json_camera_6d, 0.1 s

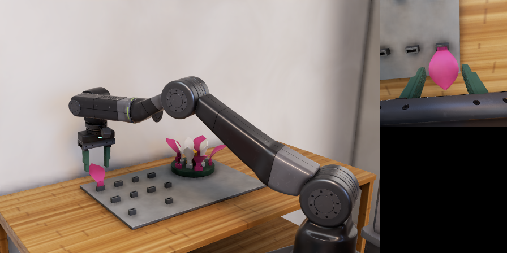R -308 128 1501, -6 94 32, -80 15 -57, 61. Base. Camera 1430, 1 -96 -27
{"arm": {"position": [-0.308, 0.128, 1.501], "rotation": [0.591, 0.292, -0.752, -0.805, 0.149, -0.575], "gripper": 0.061}, "base": [0.000, 0.000, 0.000]}

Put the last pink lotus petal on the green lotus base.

{"arm": {"position": [-0.308, 0.146, 1.506], "rotation": [0.591, 0.291, -0.752, -0.805, 0.149, -0.575], "gripper": 0.061}, "base": [0.000, 0.000, 0.000]}
